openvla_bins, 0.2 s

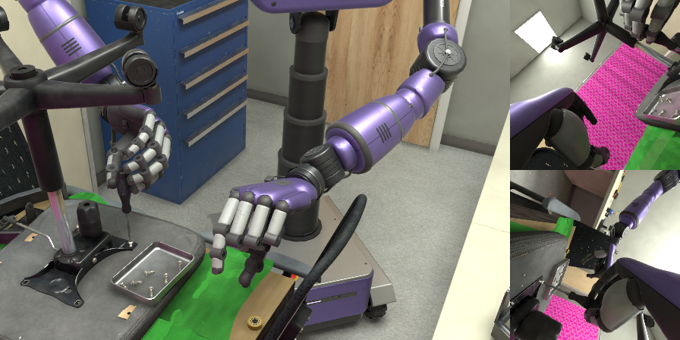R -296 26 1282, -19 68 -71, 98 6 -20, 26, tips 25 55 218, 36 106 219, 7 108 219, -21 102 213, -48 106 191. L -43 200 1134, -34 91 -24, 51 40 76, 45, tips 27 -33 218, 27 -132 220, 11 -76 130, -17 -70 116, -37 -68 104. Camera 1605, 2 -86 -52

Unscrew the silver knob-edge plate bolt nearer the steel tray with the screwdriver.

126 128 127 128 95 109 16 128 128 128 128 128 128 128 128 128 128 128 128 128 128 128 128 128 128 128 128 128 68 128 128 128 128 128 128 128 128 128 128 128 128 128 128 128
